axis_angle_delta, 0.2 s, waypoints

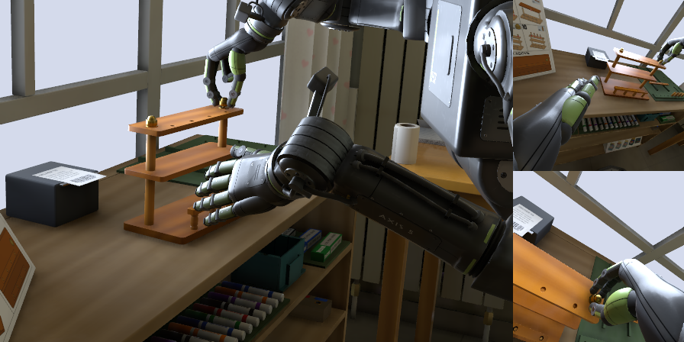R 434 -267 199, 0 0 -100, 85 -53 0, 12, tips 13 36 125, 24 62 125, 5 64 126, -10 42 56, -22 42 51. L 336 202 158, -34 -75 -57, -93 37 7, 29, tips 56 -104 74, 27 -143 96, 4 -153 102, -18 -147 95, -40 -123 85. Base. Camera 371 1247 469, 0 -97 -26, -100 -1 6

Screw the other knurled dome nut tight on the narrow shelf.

right position: -0.1 -0.3 -0.1; rotation: -0.01 0.01 1.00 27.0; gripper: 2.7; thumb: 0.1 -1.2 -0.1; index: 0.0 0.5 0.0; middle: 0.1 0.8 -0.1; ring: 0.0 0.0 0.3; little: 0.1 -0.2 0.3
left position: -0.1 -0.1 0.0; gripper: 2.9; thumb: 0.0 0.0 0.1; index: 0.0 0.0 0.1; middle: 0.0 0.0 0.0; ring: 0.0 0.0 0.1; little: 0.0 0.0 -0.1
base: 0.0 0.0 0.0
